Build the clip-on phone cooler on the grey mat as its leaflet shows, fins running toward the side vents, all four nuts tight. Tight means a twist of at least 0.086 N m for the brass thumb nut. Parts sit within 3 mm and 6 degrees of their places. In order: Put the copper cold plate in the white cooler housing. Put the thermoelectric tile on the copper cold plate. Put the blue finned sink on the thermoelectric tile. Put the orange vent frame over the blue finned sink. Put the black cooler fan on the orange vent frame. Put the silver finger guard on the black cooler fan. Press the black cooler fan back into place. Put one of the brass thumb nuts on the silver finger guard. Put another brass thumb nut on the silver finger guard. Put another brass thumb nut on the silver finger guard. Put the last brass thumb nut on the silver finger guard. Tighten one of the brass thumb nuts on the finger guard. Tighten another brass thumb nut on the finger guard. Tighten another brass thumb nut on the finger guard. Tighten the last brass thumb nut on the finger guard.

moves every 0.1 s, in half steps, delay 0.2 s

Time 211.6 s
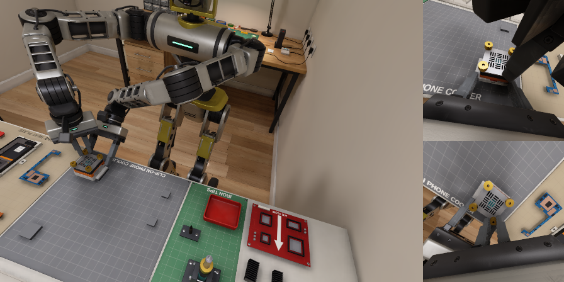C544 R418629356500600500412500452013e382562418 L424639355478561424404500528066e492568368

R500500500500612500500
R500500500500614500500e502492499
R500500500500614500500
R500500500500614500500
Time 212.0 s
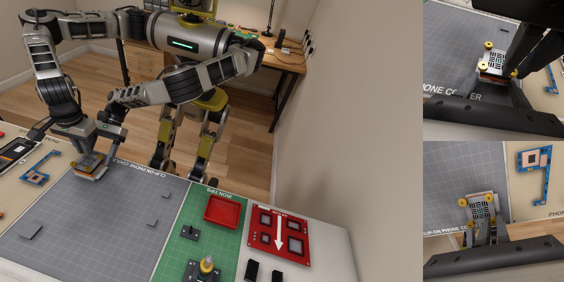C544 R418629356500600500403500523013e382562418 L424639355478561424404500528066e492568368

R500500500500614500500
R500500500500614500500
R500500500500614500500
R500500500500614500500e502492499
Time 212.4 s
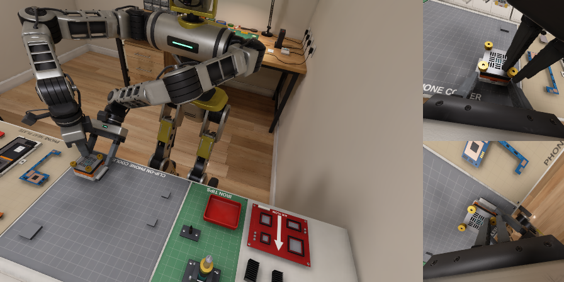C544 R418629356500600500461500592013e382561418 L424639355478561424404500528066e492568368

R500500500500614500500
R500500500500606500500
R500500500500568500500
hold
